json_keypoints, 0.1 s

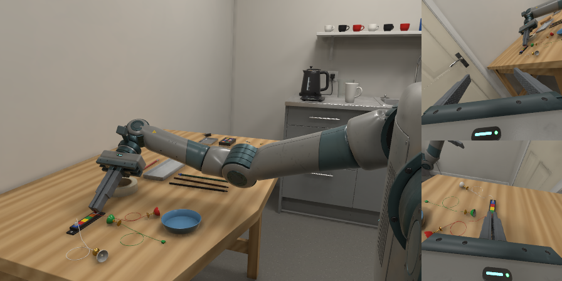R 772 -73 31, -8 81 -58, 100 10 0, 3. L 566 346 116, 87 -48 -7, -46 -77 -43, 128. Camera 173 477 409, 43 -87 -25, -90 -44 1
{"right": {"points": [781.7, -170.6, 99.9, 760.6, -74.2, 30.6, 783.9, -72.0, 30.5]}, "left": {"points": [461.0, 403.6, 124.6, 531.2, 288.4, 84.0, 600.0, 402.7, 148.0]}}

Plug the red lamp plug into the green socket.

{"right": {"points": [782.0, -170.0, 107.4, 760.5, -73.6, 38.2, 784.1, -71.3, 38.2]}, "left": {"points": [461.0, 403.4, 124.5, 531.3, 288.2, 83.9, 600.0, 402.5, 148.1]}}
